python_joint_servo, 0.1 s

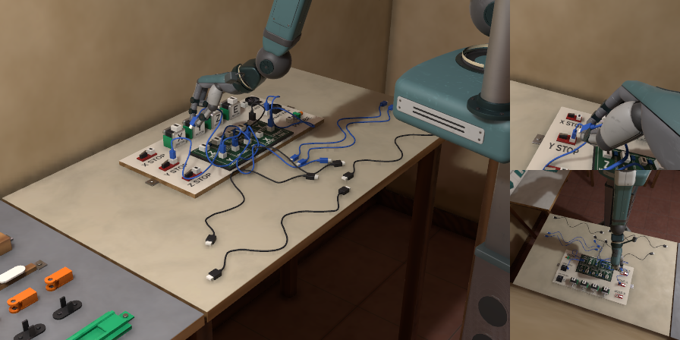R joints -25 57 106 -37 34, 612 287 142, 18 45 -87, 98 -5 18, 1, tips 16 34 125, 17 56 126, 7 45 63. Torso joints 836. Base. Camera -654 1175 867, 67 -56 -49, -64 -76 -1
arm.servo_j([-0.428, 0.991, 1.852, -0.641, 0.598])
arm.gripper.move(0.001)
arm.move_thumb(0.016, 0.034, 0.125)
arm.move_index(0.017, 0.056, 0.126)
arm.move_middle(0.007, 0.045, 0.063)
torso.move(0.836)
base.move(0.000, 0.000, 0.000)

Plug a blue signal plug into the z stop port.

arm.servo_j([-0.451, 1.084, 1.822, -0.690, 0.489])
arm.gripper.move(0.000)
arm.move_thumb(0.016, 0.045, 0.122)
arm.move_index(0.018, 0.046, 0.123)
